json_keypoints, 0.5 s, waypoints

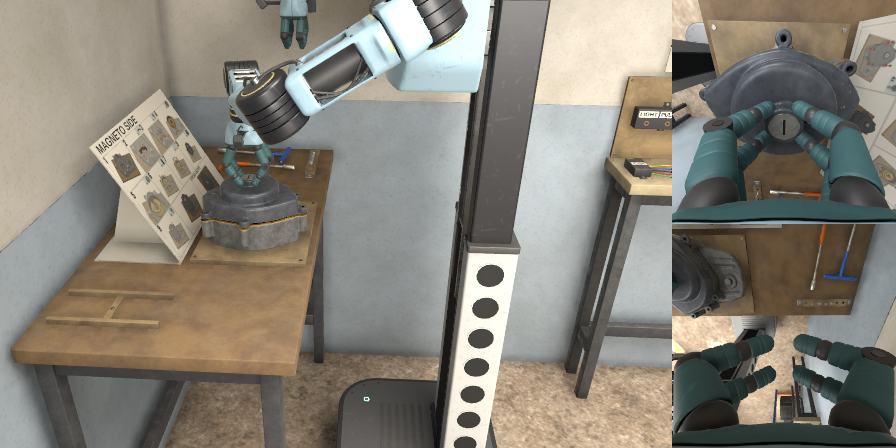R 345 -320 1206, -1 1 -100, 0 -100 -1, 16, tips 19 -16 109, 19 16 109, -19 16 109, -19 -16 109. L 417 -15 996, 0 0 -100, 100 1 0, 17, tips 19 16 130, 19 -17 130, -19 -20 131, -19 20 131. Base. Camera 155 1162 1520, 5 -88 -47, -100 -6 0
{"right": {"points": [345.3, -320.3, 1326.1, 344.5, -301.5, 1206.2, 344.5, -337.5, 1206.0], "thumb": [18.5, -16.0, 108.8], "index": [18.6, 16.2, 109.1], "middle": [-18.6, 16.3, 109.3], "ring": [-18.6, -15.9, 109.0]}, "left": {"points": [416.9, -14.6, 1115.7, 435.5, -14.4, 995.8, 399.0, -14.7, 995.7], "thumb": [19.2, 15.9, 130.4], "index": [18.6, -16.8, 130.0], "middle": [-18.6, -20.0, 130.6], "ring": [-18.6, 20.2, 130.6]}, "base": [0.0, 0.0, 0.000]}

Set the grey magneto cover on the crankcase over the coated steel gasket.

{"right": {"points": [343.3, -320.8, 1325.9, 342.9, -302.2, 1206.0, 343.0, -338.5, 1205.8], "thumb": [18.6, -15.5, 108.8], "index": [18.6, 16.8, 108.9], "middle": [-18.6, 16.3, 109.2], "ring": [-18.6, -15.9, 108.9]}, "left": {"points": [415.0, -14.7, 1111.7, 425.2, -14.6, 991.7, 405.3, -14.8, 991.7], "thumb": [17.2, -4.1, 122.0], "index": [21.6, 17.0, 109.0], "middle": [-14.6, 19.0, 106.6], "ring": [-14.6, -18.8, 105.6]}, "base": [0.5, 0.0, 0.000]}
